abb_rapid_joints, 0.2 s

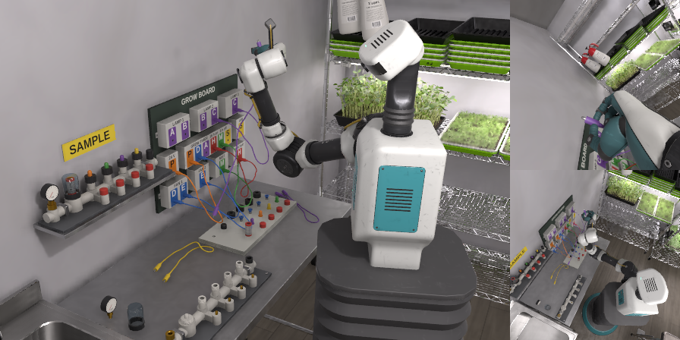R joints 50 37 116 -47 -107 107, 358 -535 641, 70 -70 -10, -71 -71 0, 1, tips 18 35 106, 19 56 108, 6 45 62, -10 44 56, -22 42 51. Torso joints 457. Base. Camera 152 1140 975, 12 -91 -40, -99 -13 0
MoveAbsJ [50.0,36.6,116.2,-47.0,-107.2,107.4], vmax, fine, tool0;
g_MoveTo 0.8;
Set_thumb [18.1,34.6,106.0];
Set_index [18.6,55.9,108.1];
Set_middle [6.4,45.0,62.1];
Set_ring [-10.1,43.6,55.8];
Set_little [-21.9,42.3,50.8];
Set_torso [456.9];
Set_base [0.0,0.0,0.0];

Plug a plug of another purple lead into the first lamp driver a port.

MoveAbsJ [50.5,35.6,116.4,-48.0,-106.9,106.4], vmax, fine, tool0;
g_MoveTo 0.3;
Set_thumb [19.0,46.4,100.2];
Set_index [21.1,44.2,100.7];
Set_middle [6.4,45.4,61.3];
Set_ring [-10.2,43.7,55.6];
Set_little [-21.6,41.7,50.9];
Set_base [0.1,-1.3,-0.1];
